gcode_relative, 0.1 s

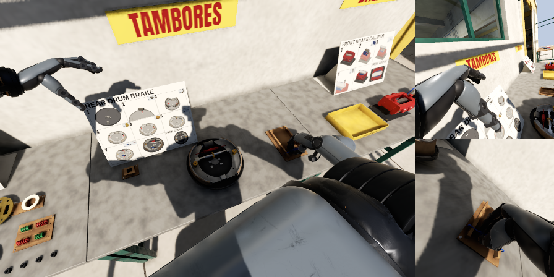R 285 -615 33, 7 -1 -100, 99 -16 7, 7, tips 17 36 123, 25 59 124, 6 59 124, -13 41 59. L 639 36 419, -12 -62 -78, -60 67 -44, 96, tips 17 13 122, 29 -106 123, 6 -107 125, -18 -107 121. Camera 113 -39 733, 51 -31 -81, -52 -85 0

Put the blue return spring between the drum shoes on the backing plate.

T1 G91 G1 X0.3 Y0.4 Z10.9 A0.0 B0.0 C0.0 S0.0
